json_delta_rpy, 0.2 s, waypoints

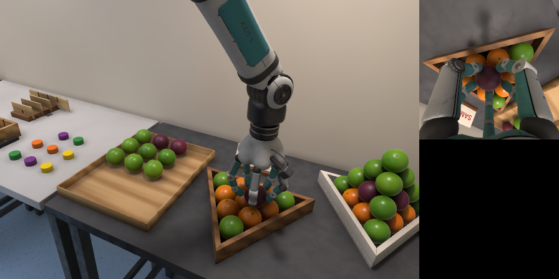R 657 -102 946, 0 0 -100, -28 96 0, 52, tips 0 -35 147, 33 -11 147, 20 28 146, -20 27 147, -33 -11 147. Base. Camera 194 -467 1404, 57 66 -49, 77 -64 4

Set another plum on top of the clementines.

{"arm": {"position": {"x": 6.4, "y": 7.7, "z": 20.0}, "rotation": {"roll": 0.1, "pitch": -0.1, "yaw": -0.1}, "grip": 0.35, "thumb": {"thumb_x": 0.0, "thumb_y": -1.0, "thumb_z": 0.0}, "index": {"index_x": 2.0, "index_y": 0.0, "index_z": 0.0}, "middle": {"middle_x": 0.3, "middle_y": 0.5, "middle_z": 0.0}, "ring": {"ring_x": -1.1, "ring_y": 1.1, "ring_z": 0.0}, "little": {"little_x": 0.4, "little_y": 0.4, "little_z": 0.0}}, "base": {"forward": 0.9, "left": -0.3, "turn_left": 0.0}}
